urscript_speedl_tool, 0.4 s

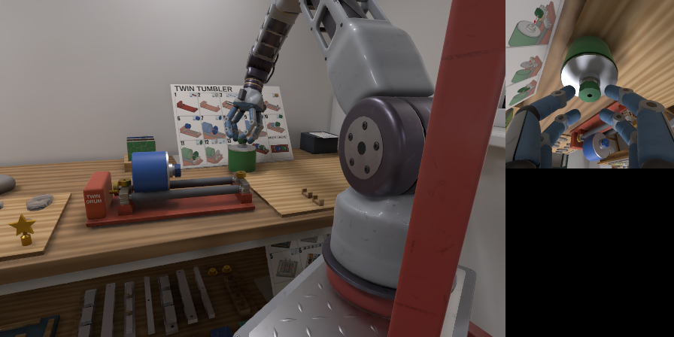R -35 172 928, -23 91 -34, 82 -1 -57, 39, tips 19 -27 147, 18 28 147, -18 21 145, -18 -21 145. Base. Camera 290, 1 28 96, 100 -3 0

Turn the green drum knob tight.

speedl(in_tool([0.008, 0.026, -0.003, -0.78, 0.16, -1.85]), a=5)
rq_move(177)
set_thumb([-0.003, 0.001, 0.000])
set_index([0.000, -0.006, 0.000])
set_middle([0.000, 0.003, 0.002])
set_ring([0.000, -0.006, 0.001])
set_base([0.000, 0.000, 0.000])
